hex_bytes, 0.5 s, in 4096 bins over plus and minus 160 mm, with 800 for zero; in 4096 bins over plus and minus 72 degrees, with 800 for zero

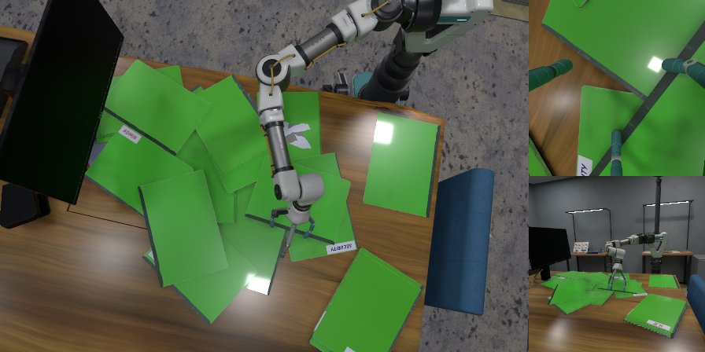R 88 1381 126, -18 88 -44, 25 47 85, 126, tips 0 -69 200, 61 35 200, -60 34 199. Base. Camera 1418, 1 97 25, 100 -1 0

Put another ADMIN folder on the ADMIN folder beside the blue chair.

8007FD80A80080080046D8008008008008008007FD81280262B83B7FD
